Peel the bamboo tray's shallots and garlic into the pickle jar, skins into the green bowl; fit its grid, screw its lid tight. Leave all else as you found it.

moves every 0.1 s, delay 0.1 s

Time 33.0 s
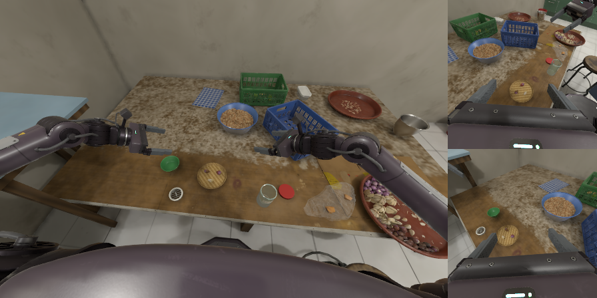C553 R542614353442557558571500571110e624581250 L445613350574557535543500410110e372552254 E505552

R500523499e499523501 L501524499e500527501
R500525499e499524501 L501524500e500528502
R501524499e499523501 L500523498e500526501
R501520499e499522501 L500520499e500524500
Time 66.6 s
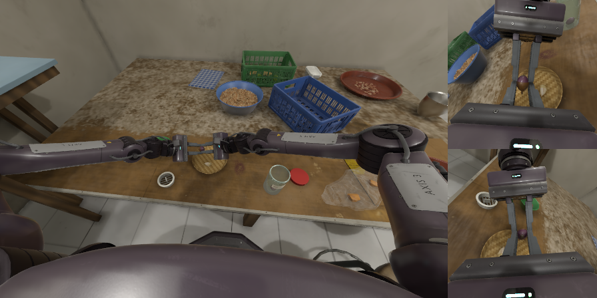C553 R476635357420553528495447585020e588562300 L475638359575554539506553415024e384554285 E505552

R507495497 L499500500
R511492496 L495502502
R516489494499500500500 L492503502499499500500
R524489490494503498500 L484503504495493500500
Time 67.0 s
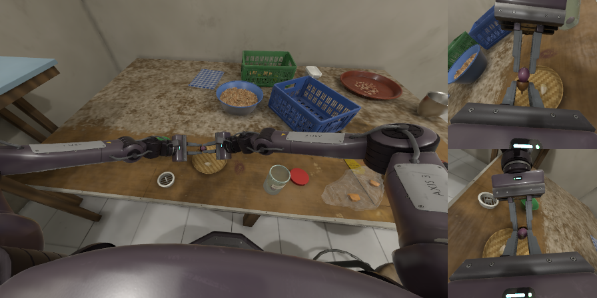C553 R480632356420553528495447585020e591561299 L474638360575553539506553415024e384554284 E505552

R532488487489507496500 L474503508491485500500
R541487483483513494500 L461502513486475499500
R548487479477517492500 L451502516483467498500
R552487477476520491500 L447502517483463497500
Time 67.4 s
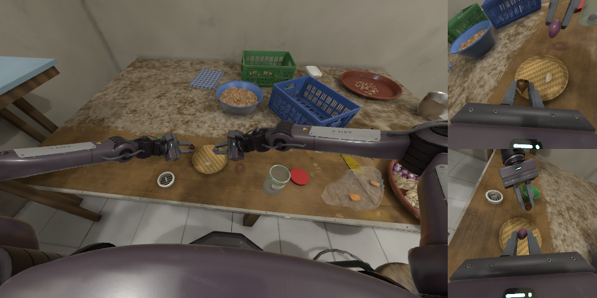C553 R495627350428564527505466594020e602554294 L460640364563560549532537413024e381554280 E505552

R554488477476522490500e523475479 L446501517485462495500
R554488477478523490500 L446501516488461494500
R553487477479524489500 L446501516490460493500
R554488477481526489500 L446500516493460491500
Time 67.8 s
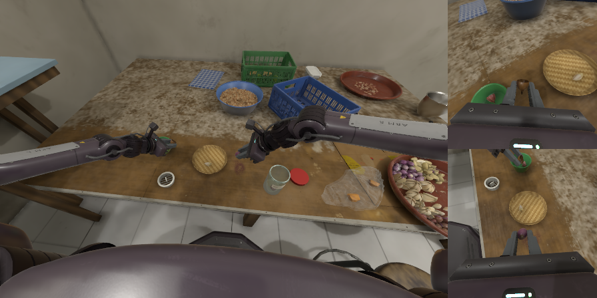C553 R522621339451584522539499592020e615542281 L432641373531569566584513447024e377554272 E505552

R554490477482527489500 L448500515495461491500
R550494479484527488500e506485488 L458500512498468493500
R545498481486528487500 L470499509500477495500
R541501483488529487500 L485499504500488497500
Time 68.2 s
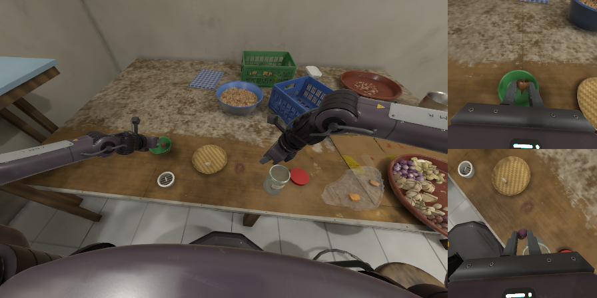C553 R544619330475595517574508567020e619536275 L413642378505570572600501492024e377555271 E505552

R538503484490528488500 L496498501
R531504487492523489500
R522504491495517492500e494492505
R511502496498510495500
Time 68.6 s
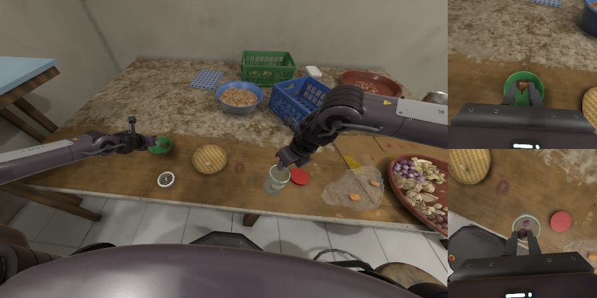C553 R556620325493599511592502539020e619535275 L412641379503570572600500495024e377555271 E505552

L501499499
hold
hold
hold
R501504499 L500502500
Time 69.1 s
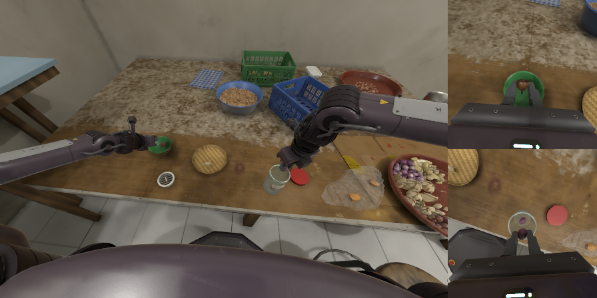C553 R558620324497599510594500534020e618533275 L412641379503570572600500495024e377555271 E505552

R501510499 L500506502
R500517500 L499510503
R500522501 L499513503
R500524502 L499514503
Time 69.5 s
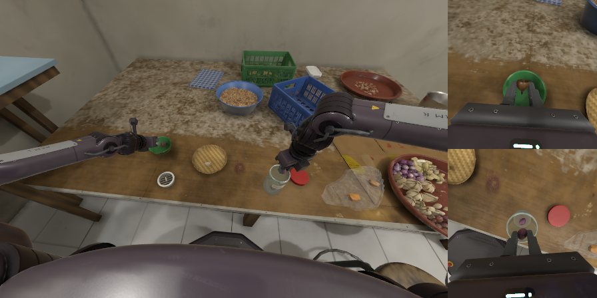C553 R558627325497599510594500534020e617536277 L412646380503570572600500495024e378556274 E505552

R500525502 L500513504
R499526502 L500511502
R499525502 L500509501
R499525501e495508508 L500509500
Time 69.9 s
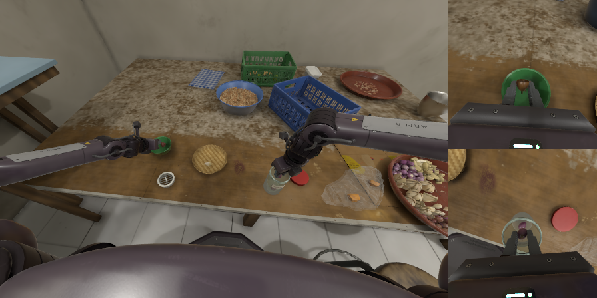C553 R557638326497599510594500534020e616540279 L411651381503570572600500495024e379558276 E505552

R499524501 L500508499
R500519502 L500506499
R500514501 L500504499
R500507500
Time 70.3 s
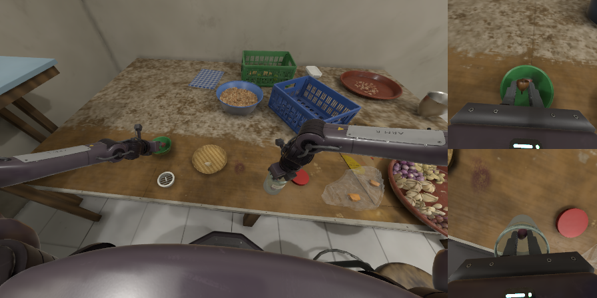C553 R557647327497599510594500534020e614544283 L411655381504570572600500495024e380559278 E505552

hold
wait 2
R500499500500500500510 L501499500500500500512
R500499500500500500506
hold
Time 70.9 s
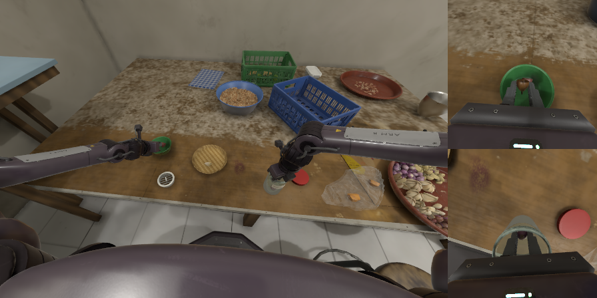C553 R557649327497599510594500534020e614545283 L411655381504570572600500495024e380559278 E505552

L500499499
hold
hold
hold
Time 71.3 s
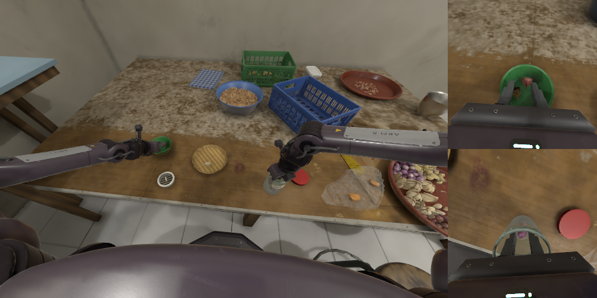C553 R557649327497599510594500534026e614545283 L411655381504570572600500495036e380559278 E505552

hold
hold
hold
R501498499 L500497499
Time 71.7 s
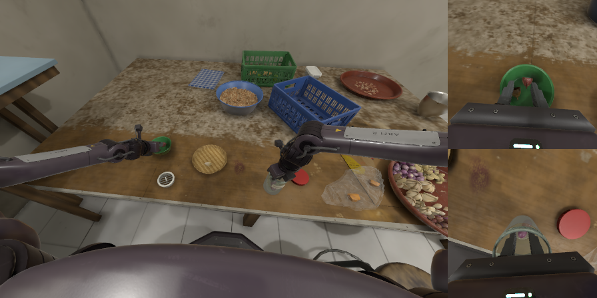C553 R557649327497599510594500534026e614545283 L411655381504570572600500495036e380559278 E505552

R501491498 L500491498
R501482498 L501483497
R501472497 L504474495500501501500
R501465496 L510467492498504503500e494486491
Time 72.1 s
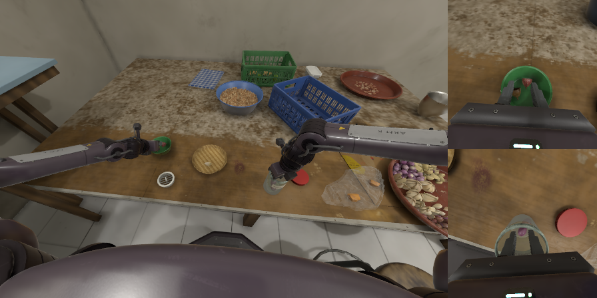C553 R557643326497599510594500534026e615542281 L412650380503570572600500495036e378557274 E505552

R502462495 L522462489494512507500
R501461497501499501500 L533462487490519511500
R497457505509495506500 L543468484488523513500
R492454514517490512500e521494463 L549475483488525513500
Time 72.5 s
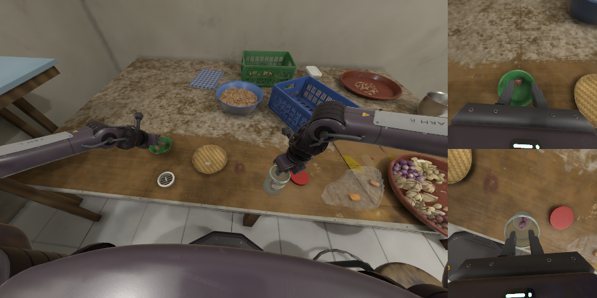C553 R557626325495599513593500536026e620536273 L423635376509577563596511473036e378551275 E505552

R486456524524486515500 L551485481489525512500
R480463533528484518500 L552493481489525510500
R475480541529483519500 L552500481490526509500
R474497545528484518500 L551504482490527508500e527491534
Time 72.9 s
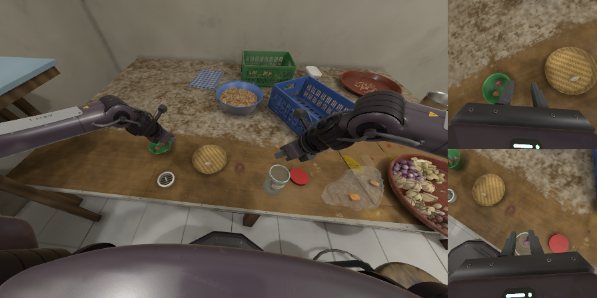C553 R551610336470587540585505553026e627539259 L442629369515587546579518441036e383547284 E505552

R480508537523488515500 L552512481491527506500e532493535
R487511524518491511500 L552519481491527504500e535498534
R494508511510495506500 L545527482492528503500
R498503503 L535532485492528502500
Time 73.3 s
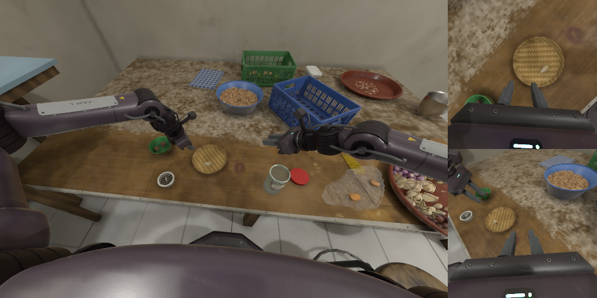C553 R542611351444560557572501570026e629547257 L465634361521594526546514412036e396545298 E505552

L522533489492528500500
L512529493494527499500
L505523495495522498500
L501516497496516498500
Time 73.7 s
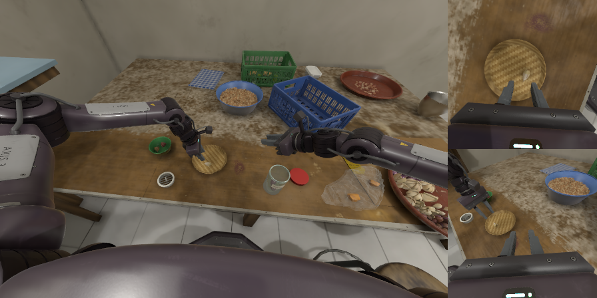C553 R542612352442558558571500571026e629548257 L476650355526596503501503400036e410550308 E505552

L500508499499508499500
L500502499500502500500
hold
L499499500
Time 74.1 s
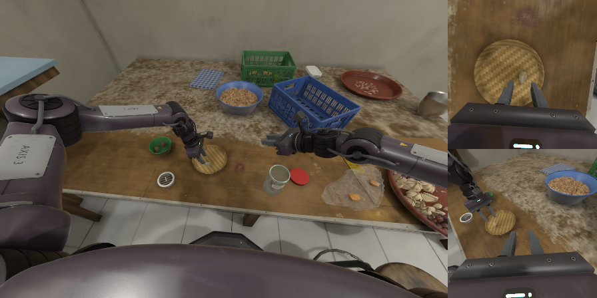C553 R542612352442558558571500571026e629548257 L477653355528596497490500401036e411551309 E505552

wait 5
R499499499 L499500499
hold
hold
hold
L501503499500501500500
L502509499500502500500
